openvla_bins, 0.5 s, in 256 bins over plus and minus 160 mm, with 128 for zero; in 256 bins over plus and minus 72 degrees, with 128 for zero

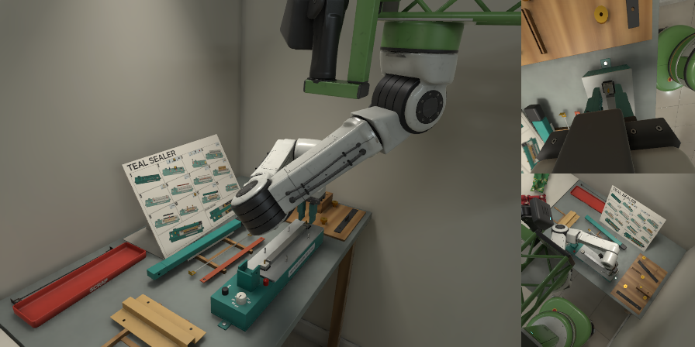R 146 138 1079, 3 89 46, 84 23 -49, 26. Base. Camera 617, 3 -93 -37

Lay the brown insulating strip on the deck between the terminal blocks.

74 115 84 126 129 130 70 128 128 128
